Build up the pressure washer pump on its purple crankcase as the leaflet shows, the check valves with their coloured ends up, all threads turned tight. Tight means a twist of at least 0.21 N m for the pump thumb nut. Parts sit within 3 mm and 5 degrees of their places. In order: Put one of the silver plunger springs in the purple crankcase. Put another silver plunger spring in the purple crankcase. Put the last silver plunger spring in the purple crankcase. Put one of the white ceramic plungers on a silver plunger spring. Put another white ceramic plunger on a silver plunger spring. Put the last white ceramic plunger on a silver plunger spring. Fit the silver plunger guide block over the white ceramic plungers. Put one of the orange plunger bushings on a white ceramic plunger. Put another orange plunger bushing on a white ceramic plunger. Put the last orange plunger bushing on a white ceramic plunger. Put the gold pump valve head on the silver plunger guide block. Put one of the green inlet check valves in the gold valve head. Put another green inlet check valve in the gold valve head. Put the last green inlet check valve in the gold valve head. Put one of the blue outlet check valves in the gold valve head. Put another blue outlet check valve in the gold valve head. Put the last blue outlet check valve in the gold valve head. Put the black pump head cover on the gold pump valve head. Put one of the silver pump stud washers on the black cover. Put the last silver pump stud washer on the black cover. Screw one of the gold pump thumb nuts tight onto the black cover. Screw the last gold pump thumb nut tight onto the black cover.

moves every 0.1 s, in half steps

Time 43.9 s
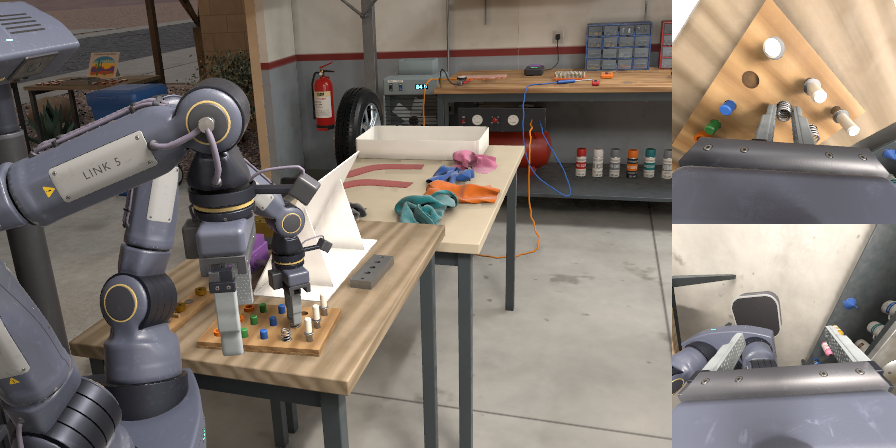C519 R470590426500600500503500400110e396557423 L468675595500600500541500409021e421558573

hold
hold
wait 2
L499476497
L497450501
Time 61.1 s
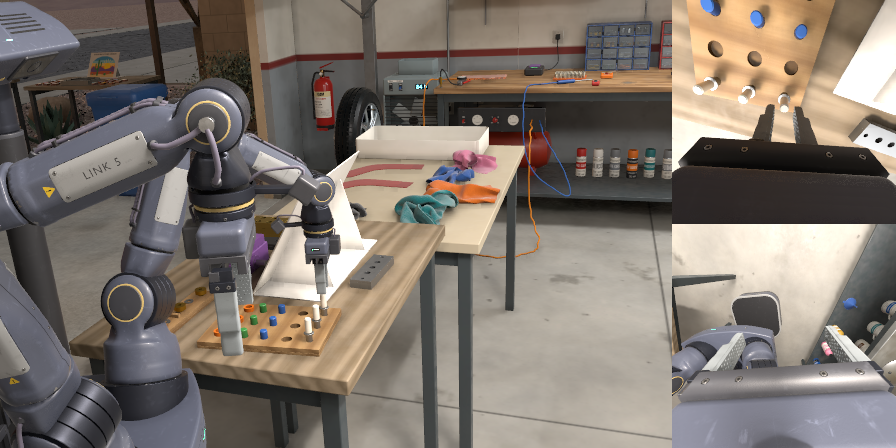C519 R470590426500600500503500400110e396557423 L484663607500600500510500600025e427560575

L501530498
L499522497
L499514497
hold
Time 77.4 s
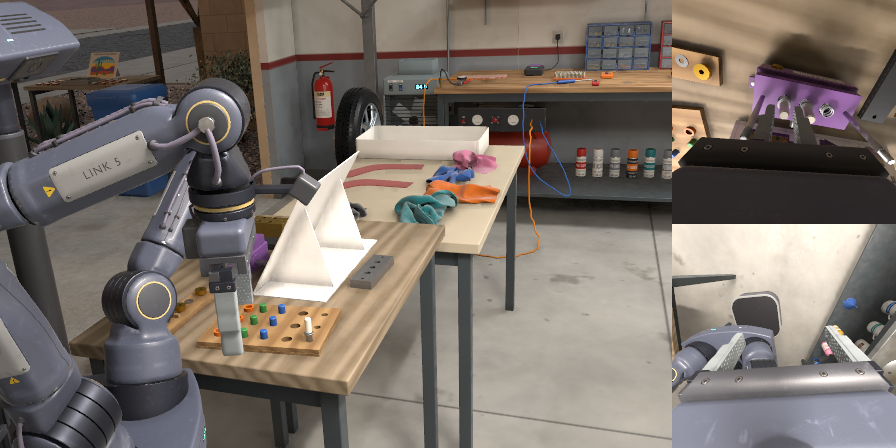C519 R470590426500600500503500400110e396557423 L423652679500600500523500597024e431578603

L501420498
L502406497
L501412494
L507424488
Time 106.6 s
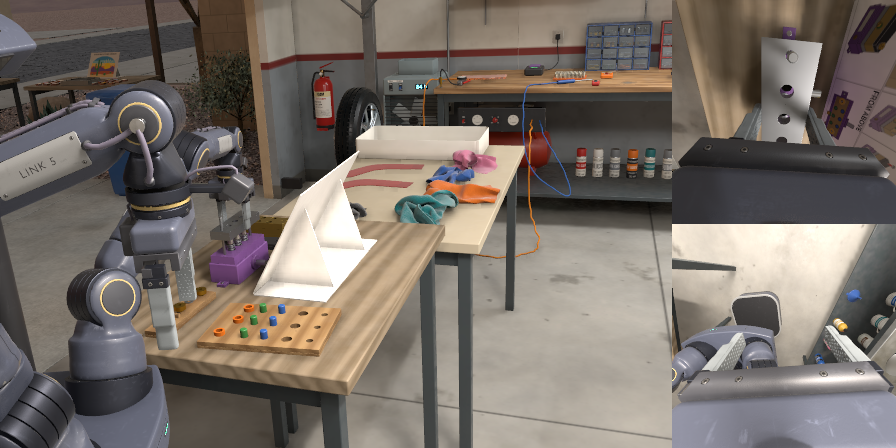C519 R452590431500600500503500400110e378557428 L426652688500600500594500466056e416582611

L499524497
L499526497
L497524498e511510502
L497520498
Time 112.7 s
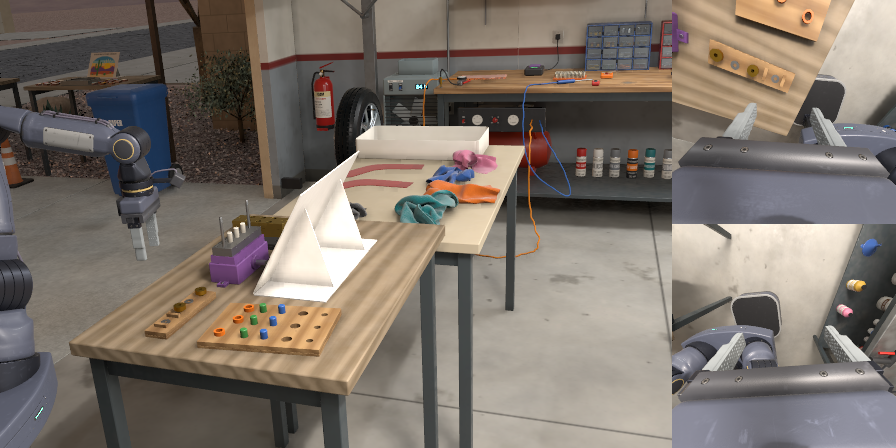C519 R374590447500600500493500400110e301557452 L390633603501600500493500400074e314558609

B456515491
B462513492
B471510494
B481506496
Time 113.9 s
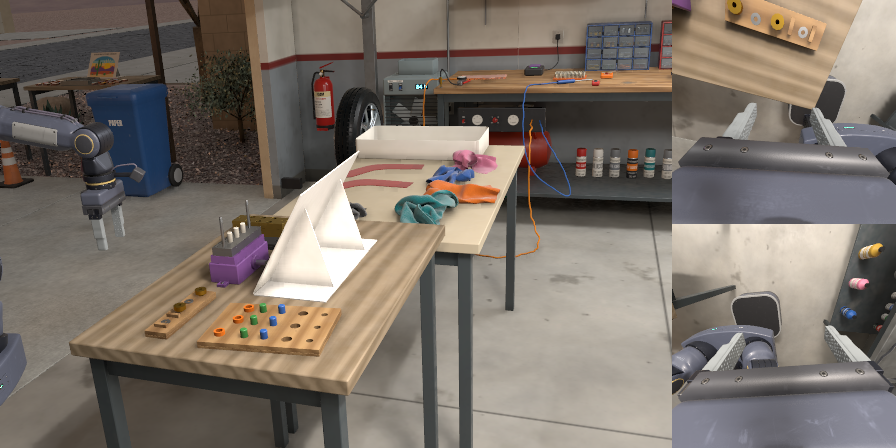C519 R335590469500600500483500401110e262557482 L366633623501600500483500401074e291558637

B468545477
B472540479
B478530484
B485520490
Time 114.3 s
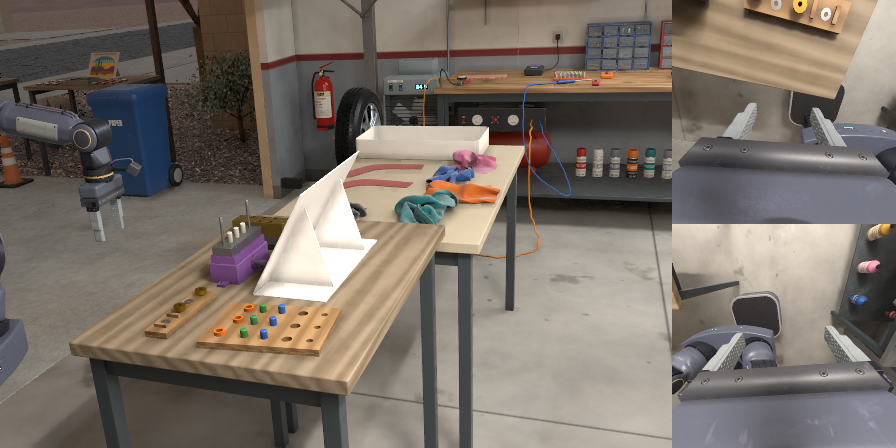C519 R320590485500600500477500403110e249557501 L361633637501600500477500403074e287558655

B494509496
B500506499
B501512499
B501523497
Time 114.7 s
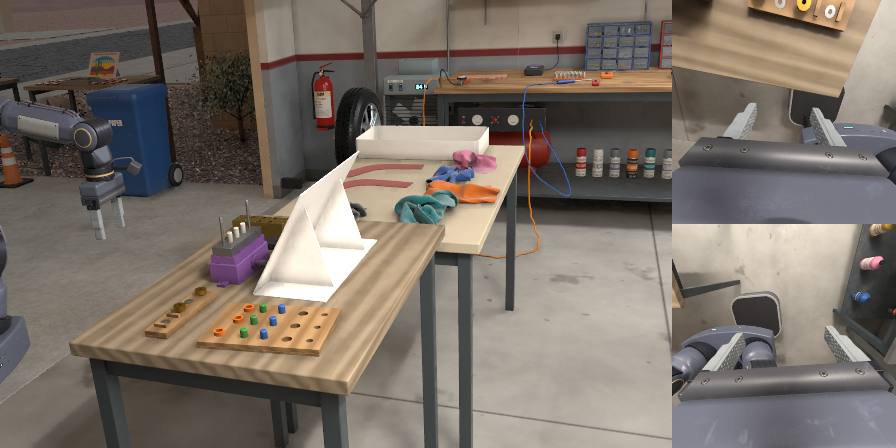C519 R319591487500600501476500403110e248557506 L362633639501600500476501403074e287558659

B502533496
B502542494
B503548494
B503555493
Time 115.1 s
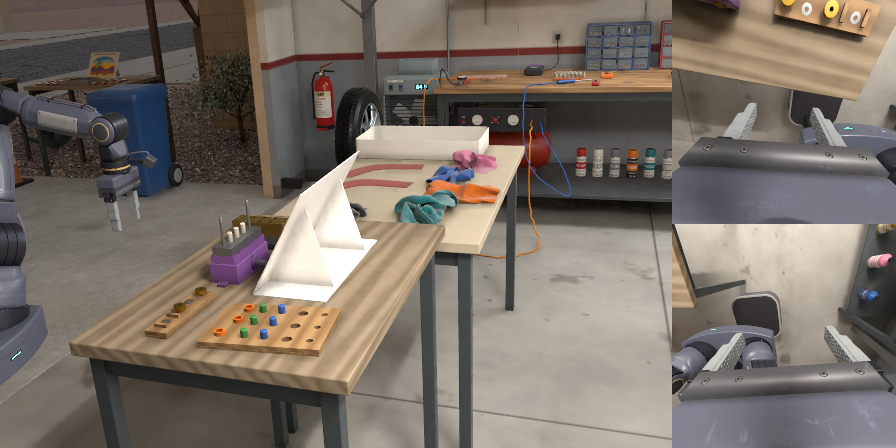C519 R323590503500600500475500403110e251557523 L367633654501600500475500403074e293558675

B504560492
B504563492
B504567491
B504568491
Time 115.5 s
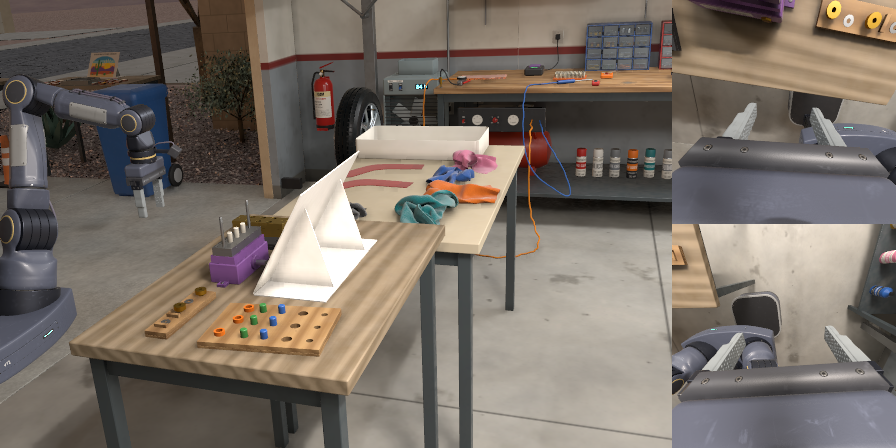C519 R329590529500600500472500404110e258557549 L378633678501600500472500404074e304558701

B504568491
B504567492
B504565492
B503561492
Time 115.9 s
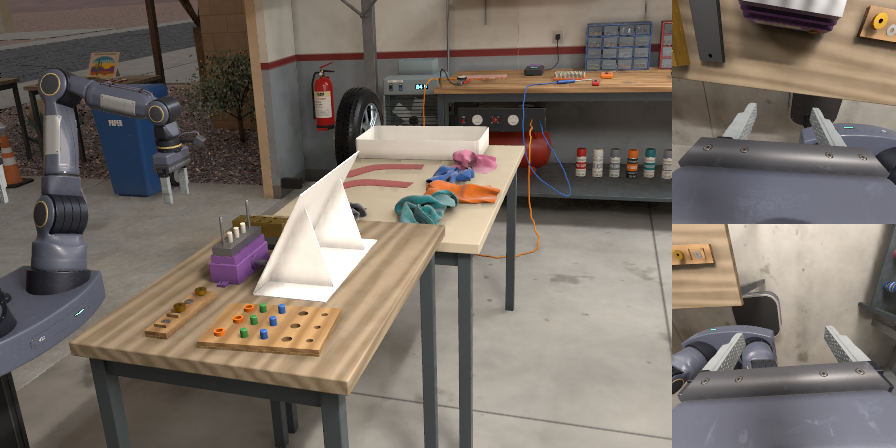C519 R336590554500600500470500405110e266557577 L388632702501600500470500405074e316558727

B503556492
B503550494
B502542495
B502532496
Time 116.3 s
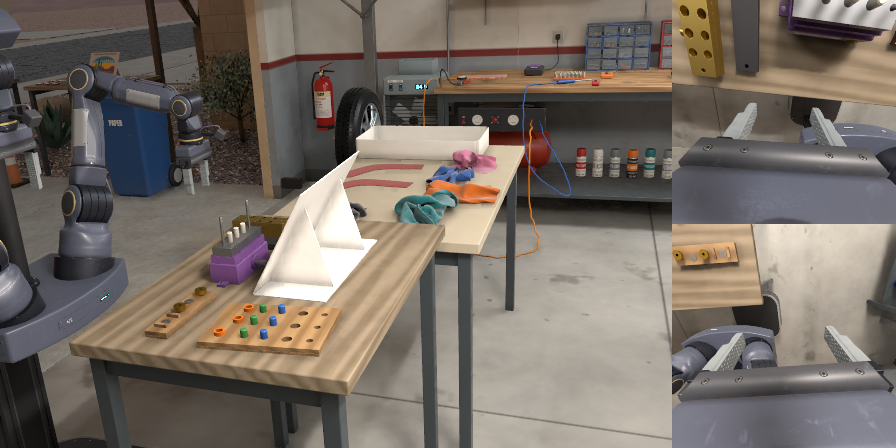C519 R343590575500600500468500405110e272557598 L398633722500600500468500405074e325558747

B501524497
B501515498
B501507499
B504509499
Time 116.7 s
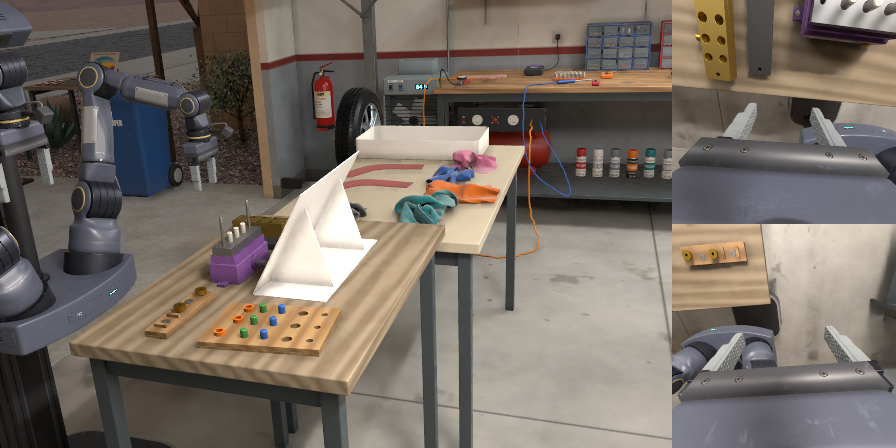C519 R345590581500600500467500405110e275557605 L401633728500600500467500405074e328558754

B509520499
B515533499
B520545498
B522551498
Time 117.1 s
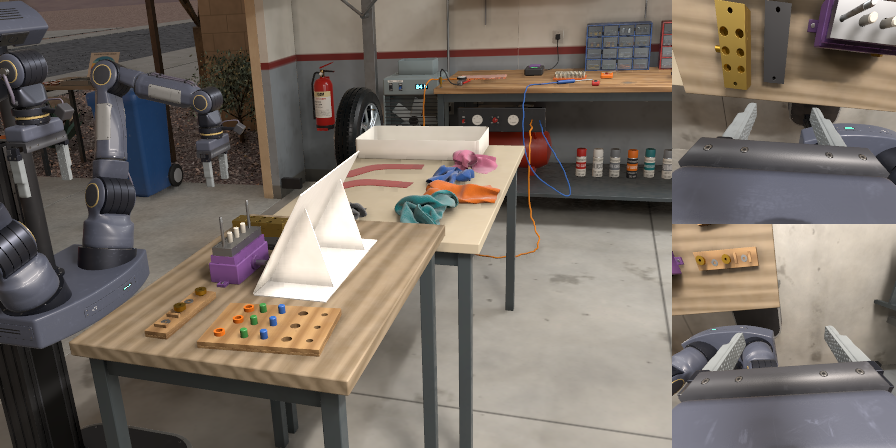C519 R354590591500600500467500406110e284557615 L410633738501600500467500406074e338558764

B523554498
B522551498
B520546498
B516536498
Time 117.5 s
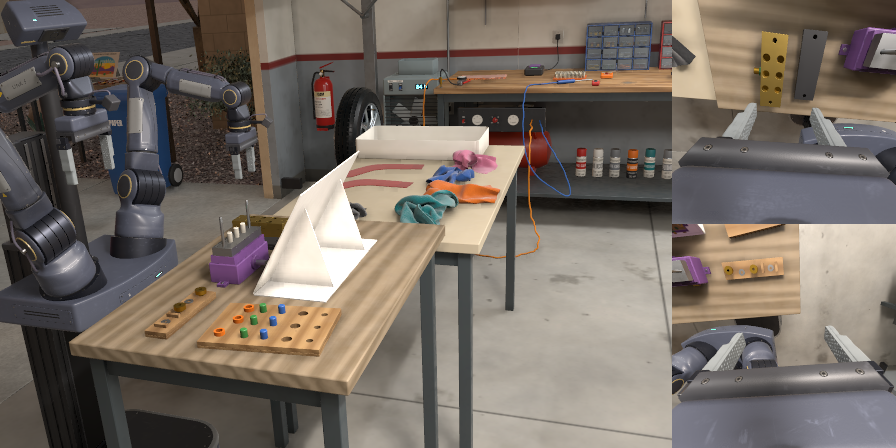C519 R370590609500600500466500406110e300557633 L427633755500600500466500406074e355558782

B510523499
B504509499
hold
hold
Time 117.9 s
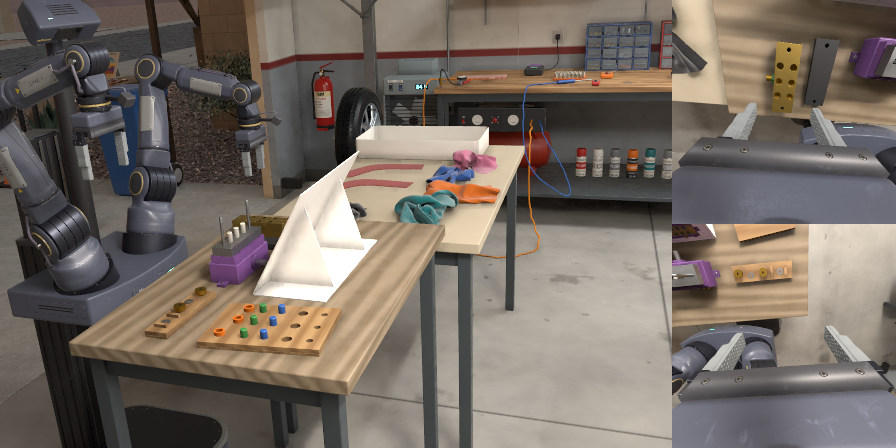C519 R373590613500600500466500406110e304557638 L431633759501600500466500406074e360558786

hold
hold
hold
hold
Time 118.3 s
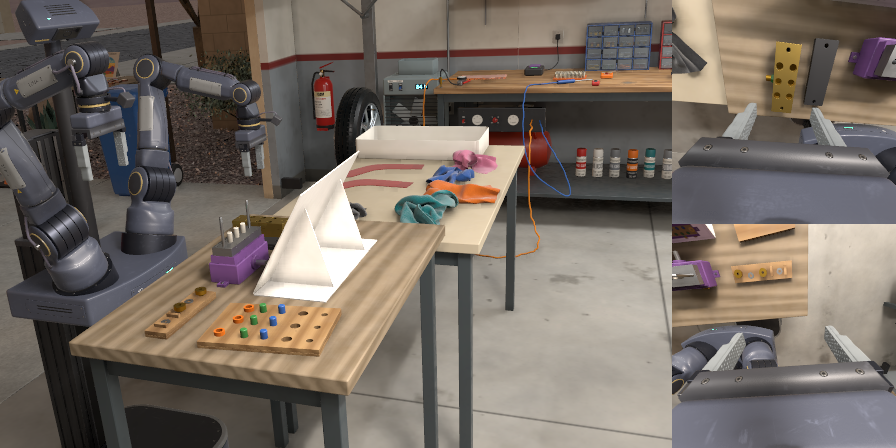C519 R374590613500600500466500406110e304557638 L432633759501600500466500406074e360558786

hold
R514518499500500500460 L503516507
R534540502500498500460 L507536516
R554562504500496500460 L511556525500502500500
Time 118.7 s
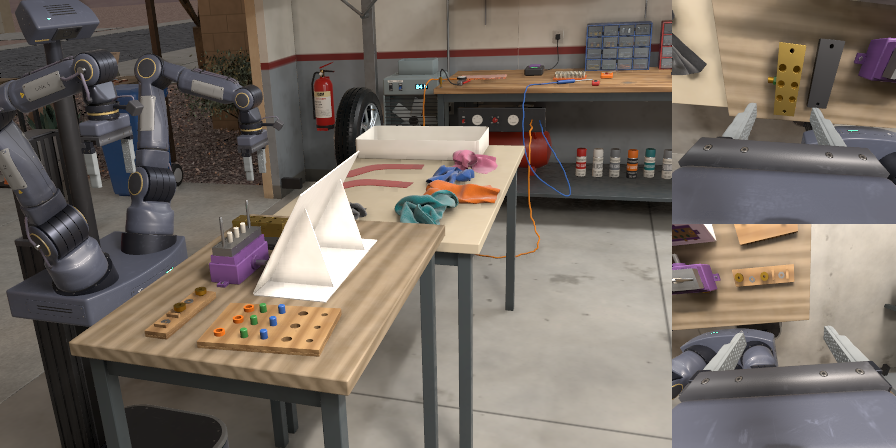C519 R379596613500600500467500406101e306557637 L433638761500600500466500406074e361558785

R567576505500494500460 L513568529
R577588504500492500460 L513572529500502500500
R583594505501490498460 L512568523500504500500
R583596505499490497465 L507552516
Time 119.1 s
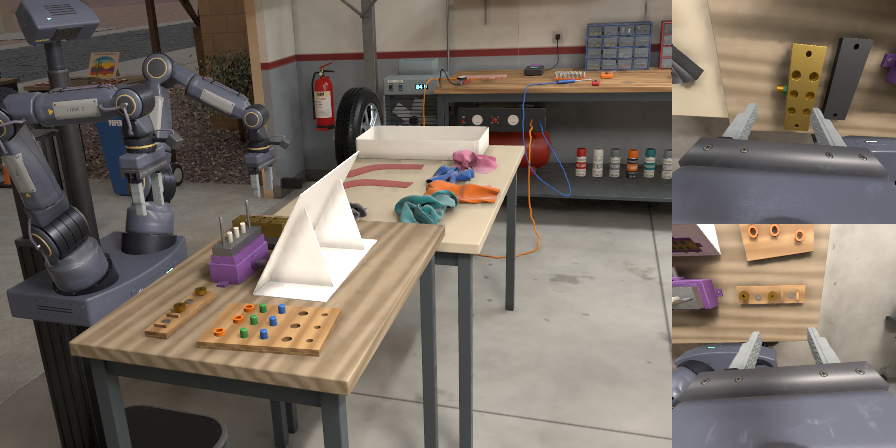C519 R396616615499600500473500404056e317558629 L436653767500600500464500407074e367557780

R581594504499490497500 L504534509
R579592505500490500500 L501516503
R581594504500488500500
R583596505499488497500
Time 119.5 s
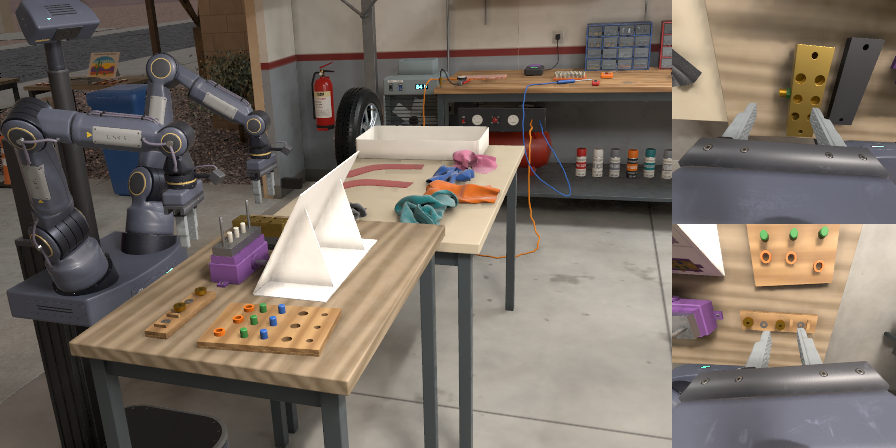C519 R414637616499600500481500402035e335563620 L436657768500600500464500407074e370557779

R579594505499490497500
R579594505499490497500
R579596505501490498500
R571590503501492498500e582558479
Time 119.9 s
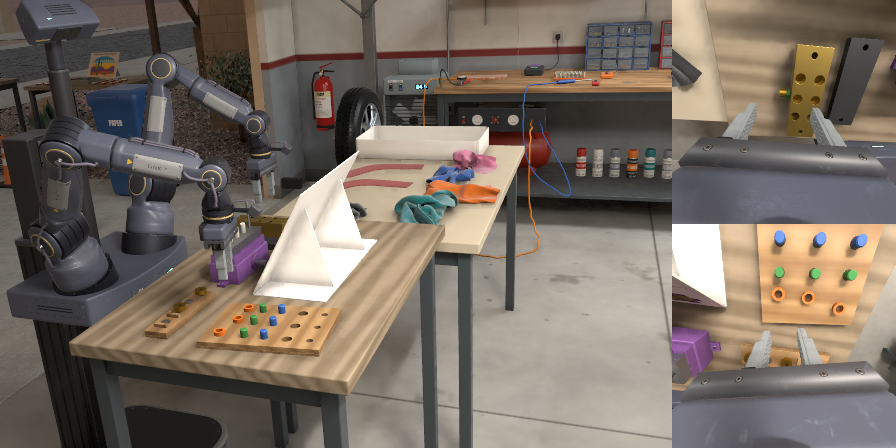C519 R431658617499600501489500401035e355574615 L436657768500600500464500407074e370557779

R562580502498494499500e569556485
R544560501499496497500 L496498500
R526542499
R511518497499498497500
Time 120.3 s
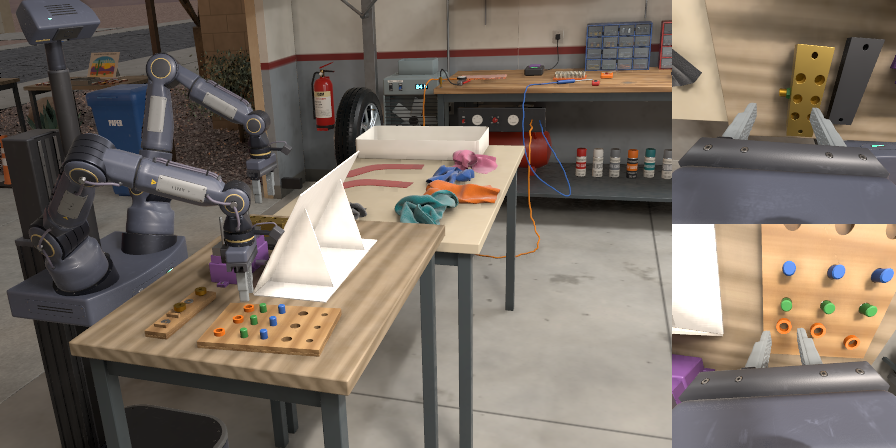C519 R440670618500600500491500400035e366583612 L436657768500600500464500407074e370557779

hold
hold
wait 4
R496498500 L497498498
hold
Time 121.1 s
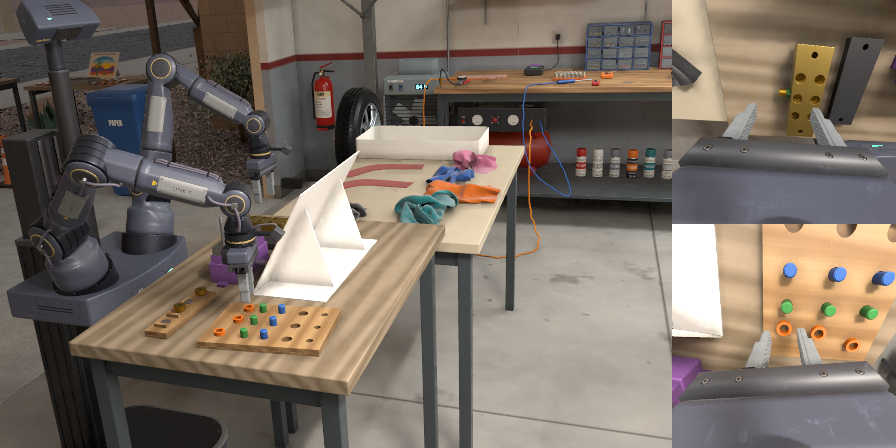C519 R440670618500600500492500400035e367583613 L436657768500600500464500407074e370557779

R497498498
hold
hold
R500512500
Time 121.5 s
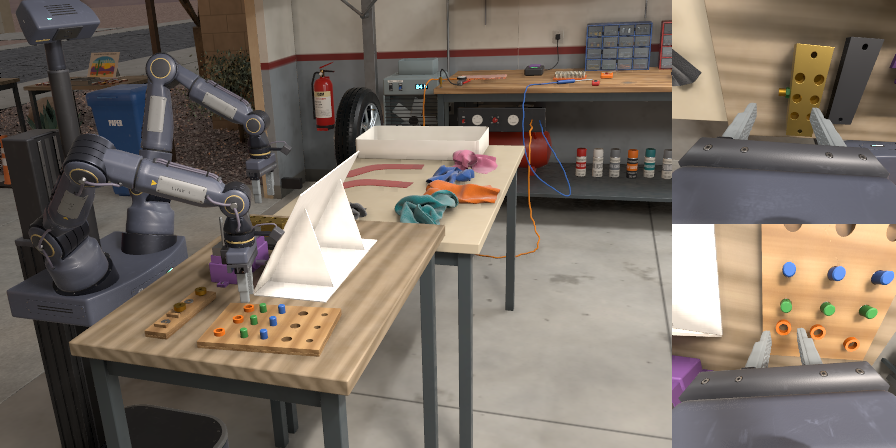C519 R440670618500600500492500400035e366583612 L436657768500600500464500407074e370557779

R500524500
R497530501
R496526500
R498518499
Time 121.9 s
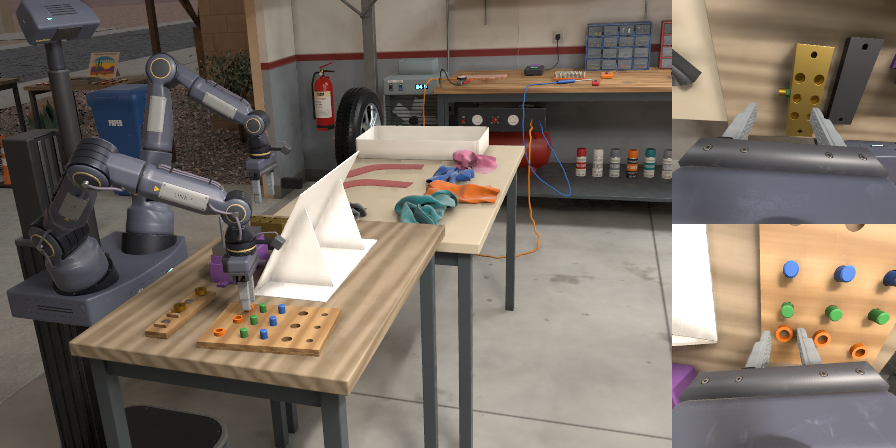C519 R440675618500600500492500400035e368585612 L436657768500600500464500407074e370557779

R498510499
R498504499
hold
R498500499500500500465
hold
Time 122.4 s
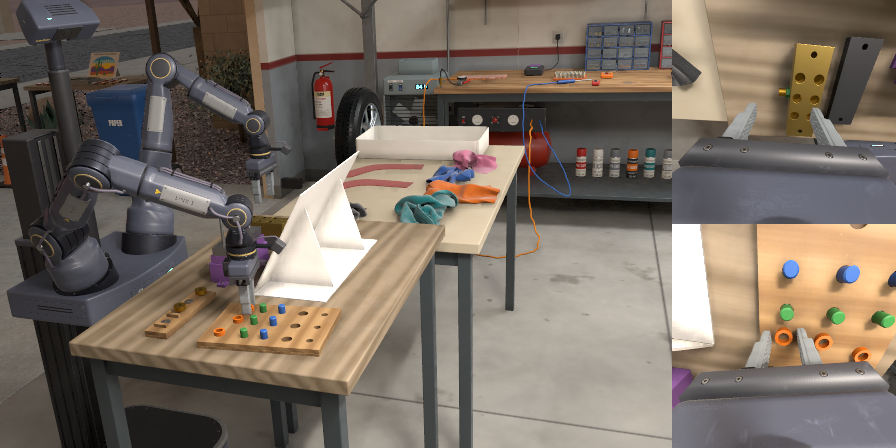C519 R440677618500600500492500400035e369586612 L436657768500600500464500407074e370557779

R498500499
hold
hold
hold
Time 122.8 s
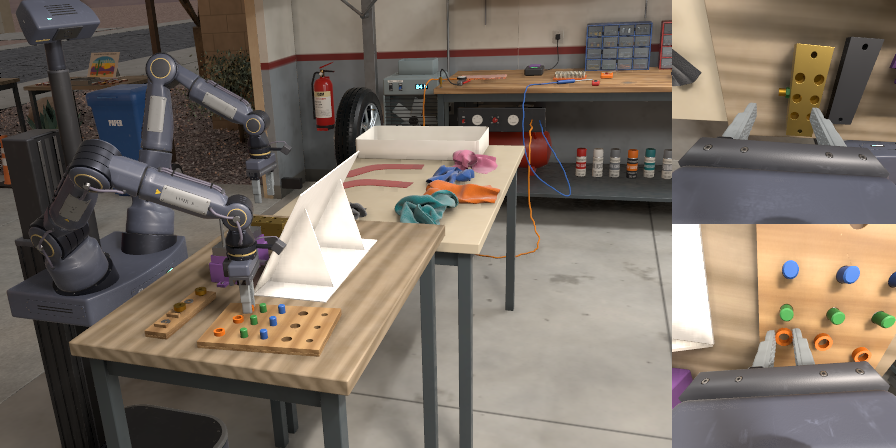C519 R440677618500600500492500400023e369586612 L436657768500600500464500407074e370557779

hold
hold
R496478502
R496454511
R493436535500496500500
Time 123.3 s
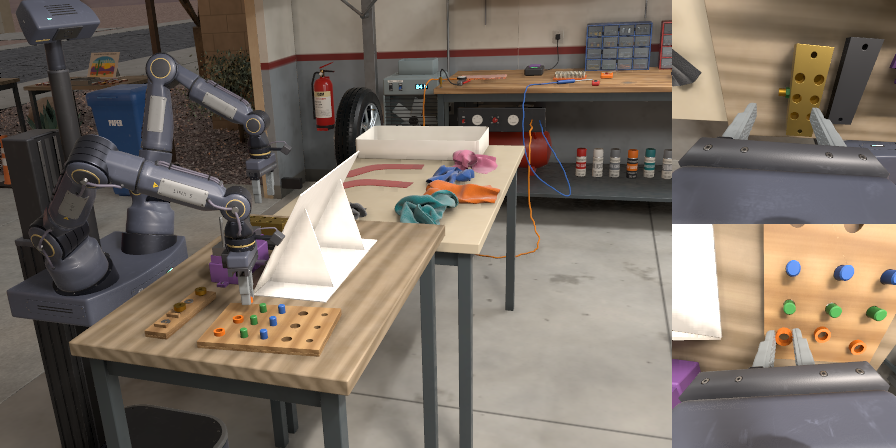C519 R440671619500600500492500400023e367584613 L436657768500600500464500407074e370557779

R490432559500492500500
R488434586500488500500
R491444602500484500500
R492454607499482502500
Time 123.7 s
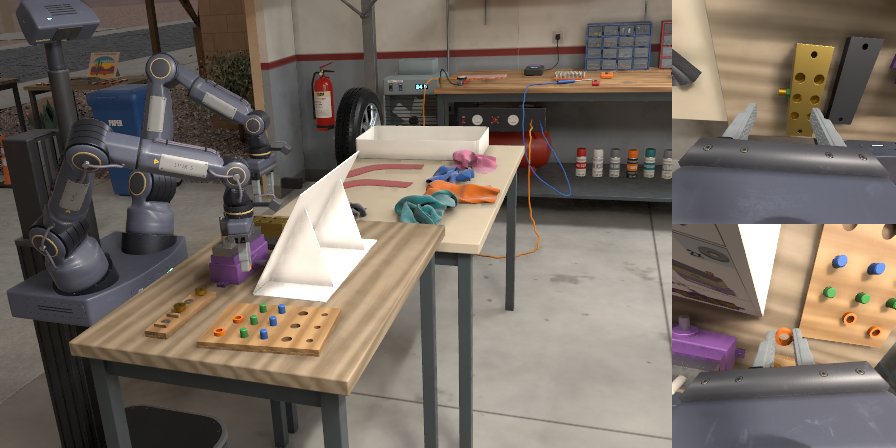C519 R438658639500600499502499400023e365577619 L436657768500600500464500407074e370557779

R491458613502480501500e512486535
R488464614502480501500e514490532
R484470616500480500500e515492537
R477474617500480500500
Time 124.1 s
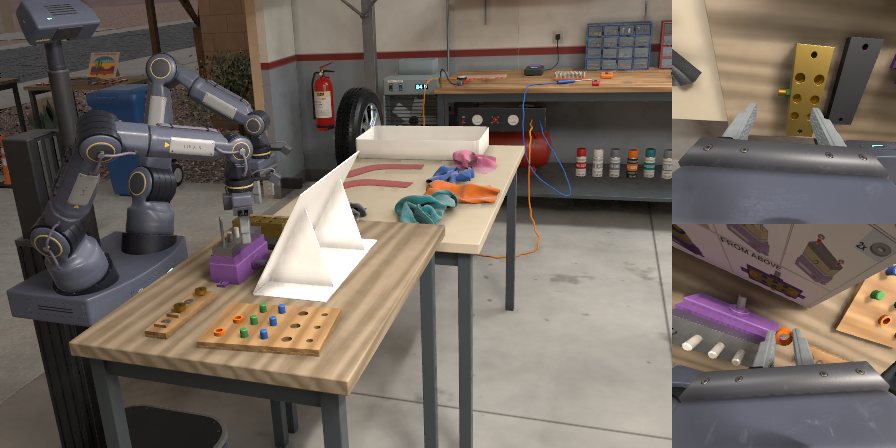C519 R435650664500600499517499402023e367574628 L436657768500600500464500407074e370557779

R471478611500482500500
R463484601502484501500
R459492585502486501500
R465500558501490498500
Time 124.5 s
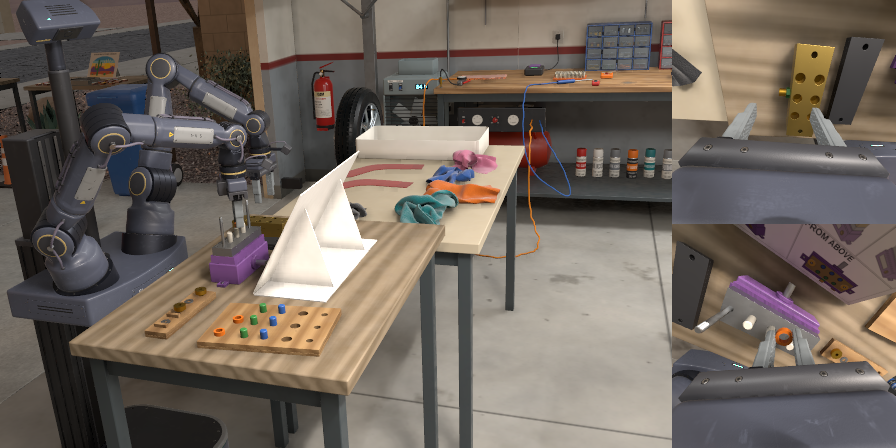C519 R428648684500600500529500404023e369571636 L436657768500600500464500407074e370557779

R473504537501494498500
R485504517
hold
hold
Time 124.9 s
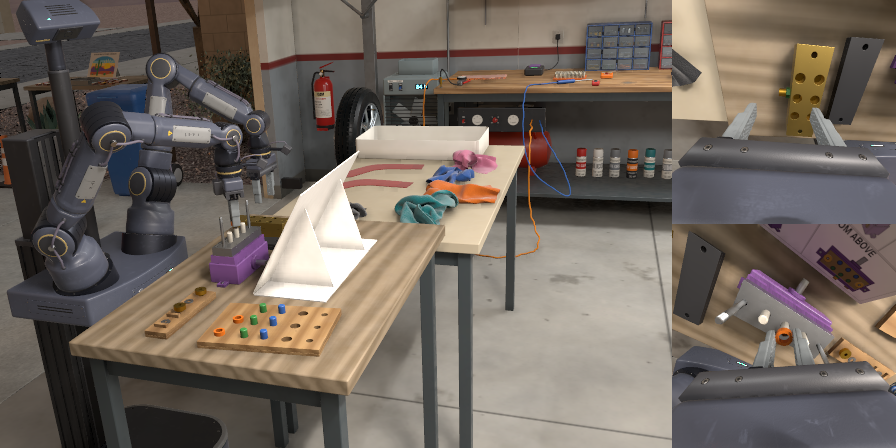C519 R426649688500600500530500405023e369571638 L436657768500600500464500407074e370557779

hold
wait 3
R498500499
R498504499
R498508499
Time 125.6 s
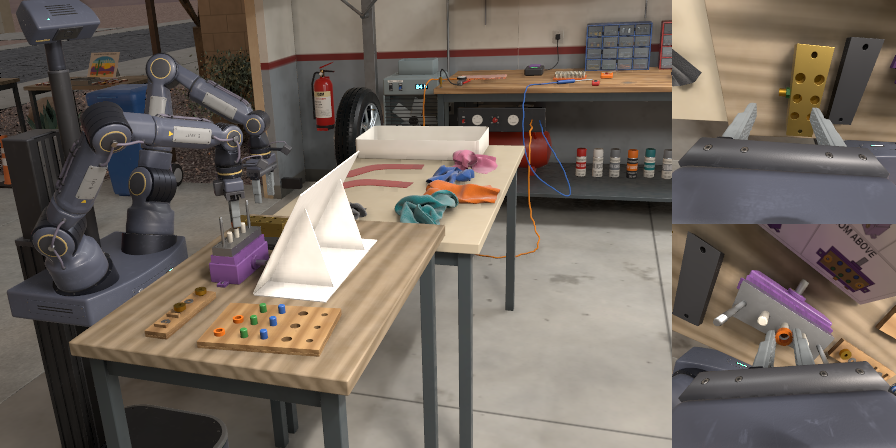C519 R426649688500600500530500405023e369571638 L436657768500600500464500407074e370557779

R497510498
R497510498
R497510501
R497510501
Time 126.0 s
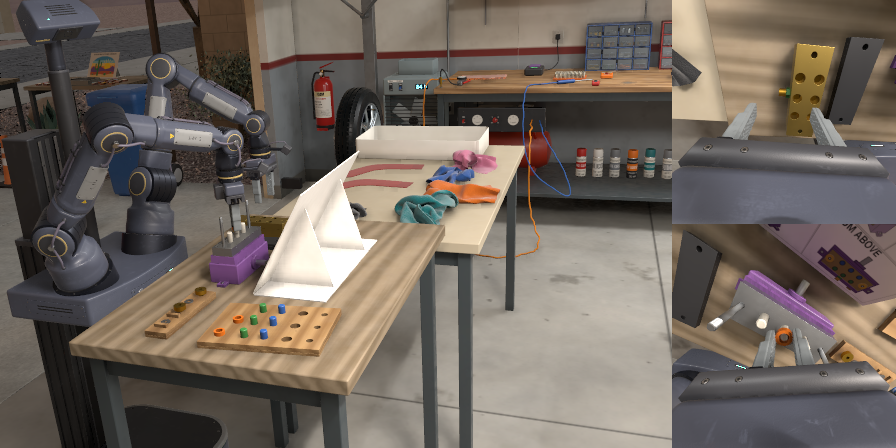C519 R426652688500600500530500405023e370571638 L436657768500600500464500407074e370557779

R496510500
R497510498
R497510498
R498510499
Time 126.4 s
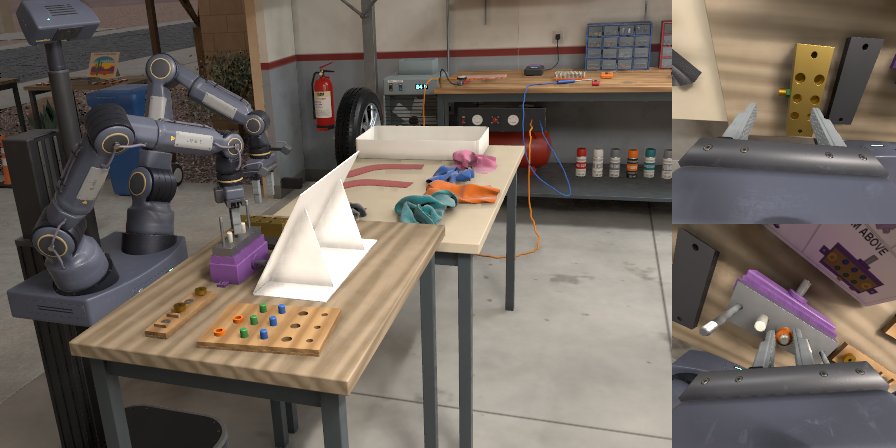C519 R426654688500600500530500405023e370572638 L436657768500600500464500407074e370557779

R498510499
R497510498
R497508498500500500512
hold
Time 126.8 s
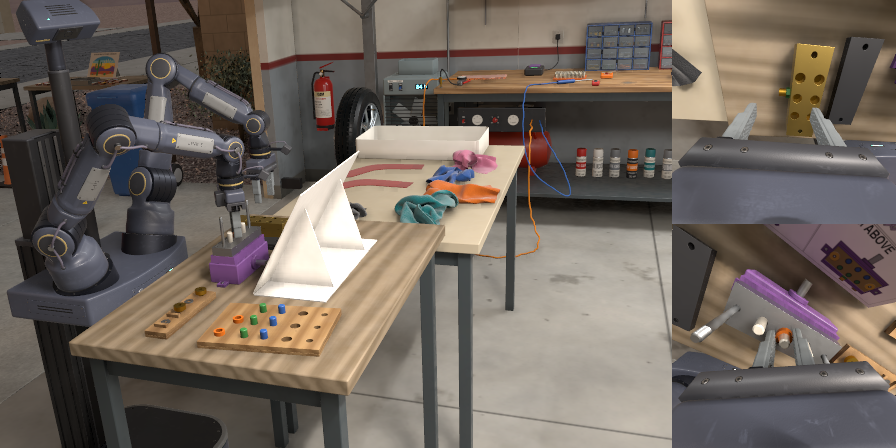C519 R426657688500600500530500405023e371572638 L436657768500600500464500407074e370557779

hold
R498500499
hold
hold
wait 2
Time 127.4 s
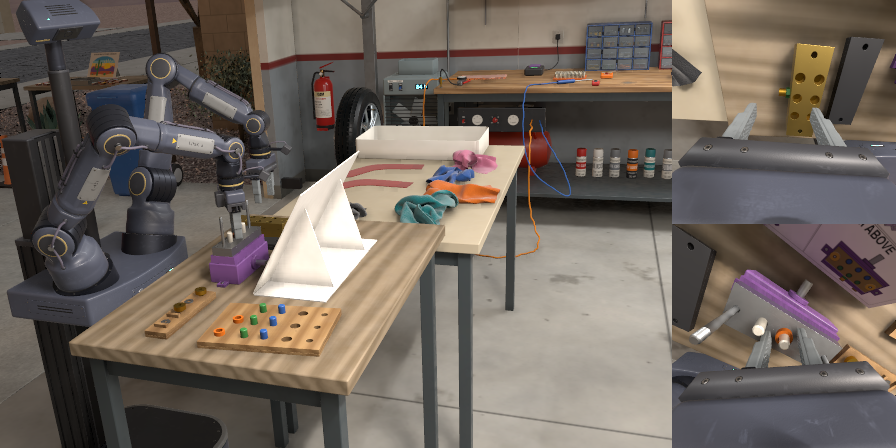C519 R426657688500600500530500405035e371572638 L436657768500600500464500407074e370557779

R497476498
R497454498
R500448493
R505452480
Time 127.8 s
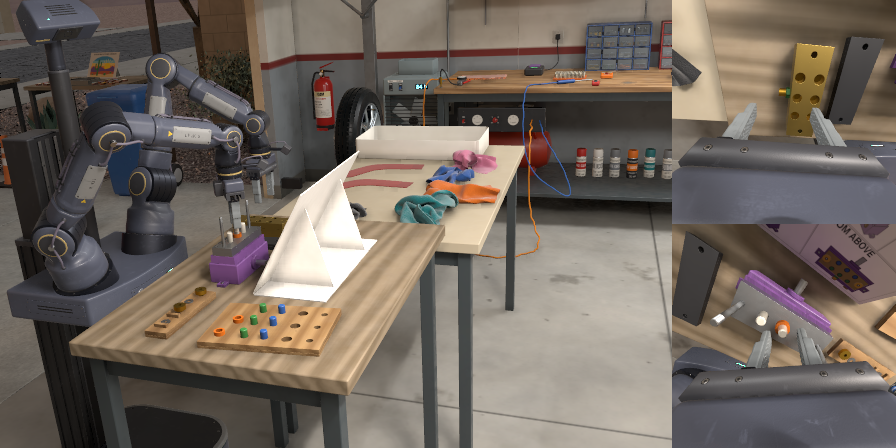C519 R426648687500600500530500405035e369571638 L436657768500600500464500407074e370557779

R513470454e491500476
R520490428
R524508405
R526516394
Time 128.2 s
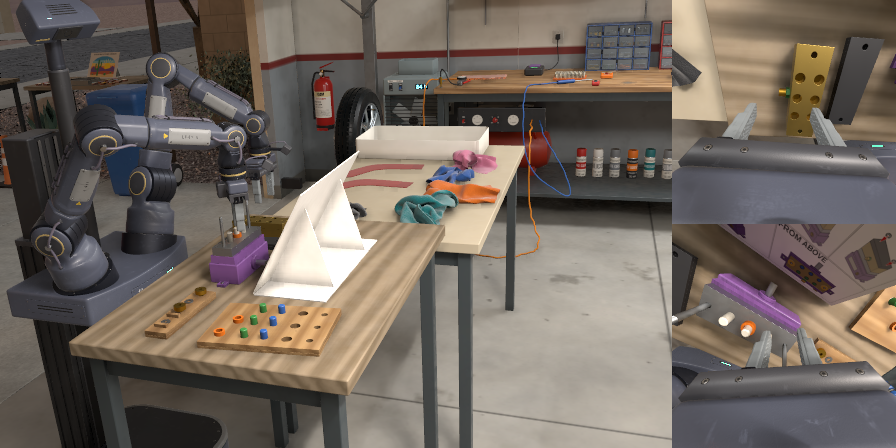C519 R431647670500600500530500405035e366571631 L436657768500600500464500407074e370557779

R524524386
R518526387
R514530387
R511532388
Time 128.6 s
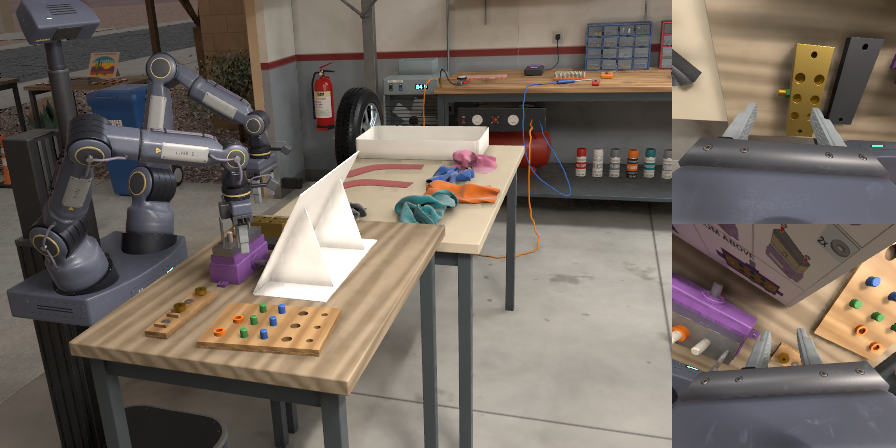C519 R436653646500600500530500405035e364574622 L436657768500600500464500407074e370557779

R508534386
R504534388e492526458
R500538391e493530456
R496540393
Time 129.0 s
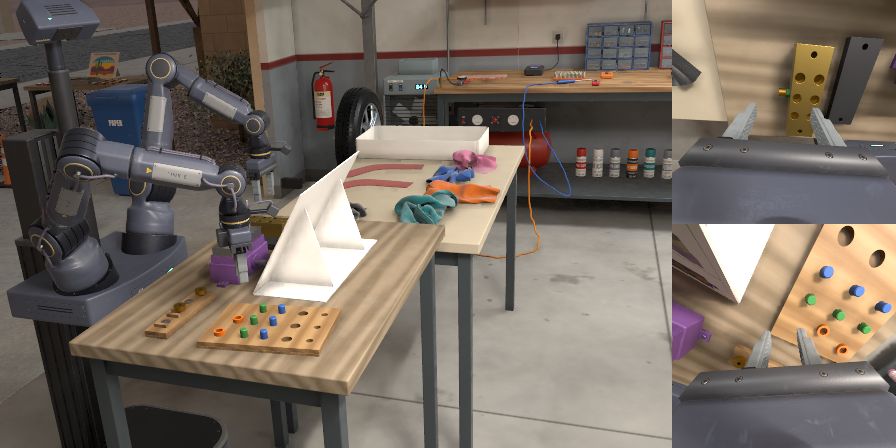C519 R437662621500600500530500405035e363580613 L436657768500600500464500407074e370557779

R495536404
R492536416
R494530440
R495524462
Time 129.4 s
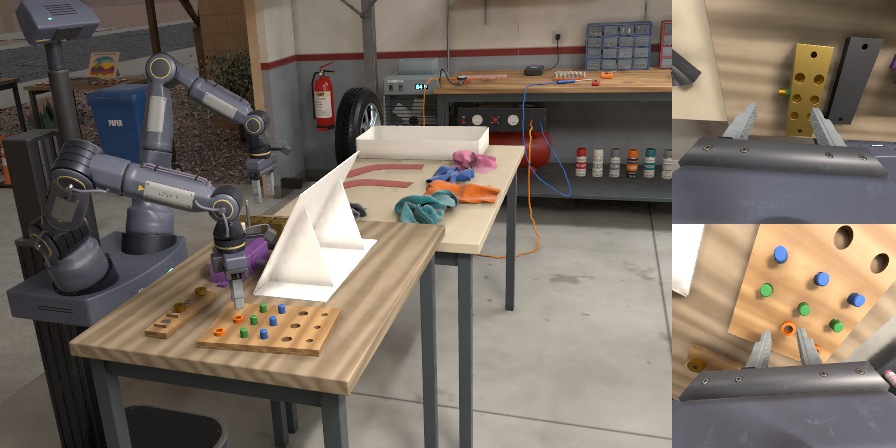C519 R436669605500600500530500405035e362585607 L436657768500600500464500407074e370557779

R496512484
hold
hold
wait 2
R497512501
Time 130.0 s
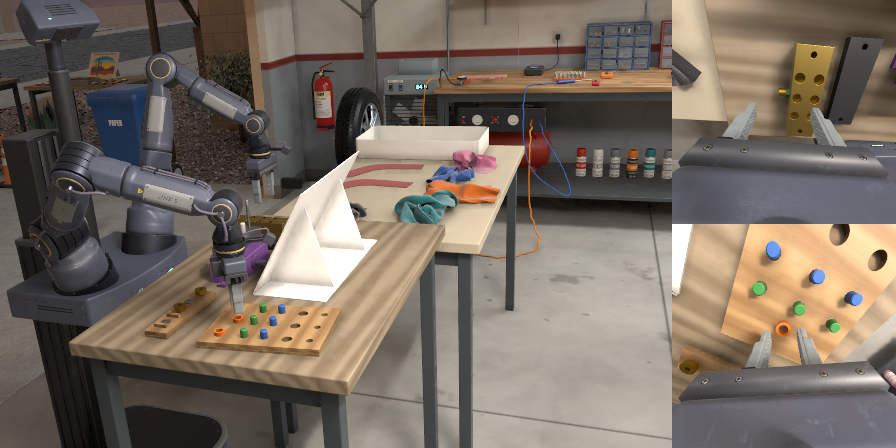C519 R436670604500600500530500405035e362585606 L436657768500600500464500407074e370557779

R496524502
R495528501
R496522500
R498516499
